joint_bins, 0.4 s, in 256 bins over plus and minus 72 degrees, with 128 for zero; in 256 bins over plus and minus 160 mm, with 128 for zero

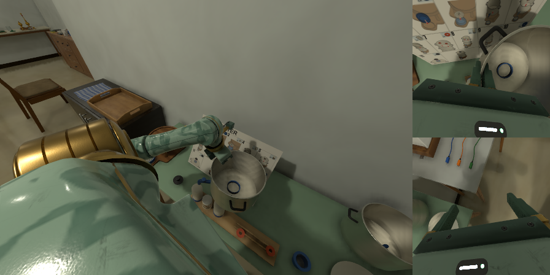R joints -22 39 23 129 49 -102 -97, 336 -511 248, 42 -43 -80, -71 -70 1, 110. L joints 2 48 -8 132 75 -110 -117, 379 314 243, 37 -4 -93, -12 -99 -1, 4. Torso joints 411. Base. Head 52 44. Camera 93 65 731, 44 56 -70, 79 -62 0

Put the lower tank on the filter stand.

128 128 128 128 128 128 128 255 89 134 179 121 139 145 102 0 128 128 128 128 128 128
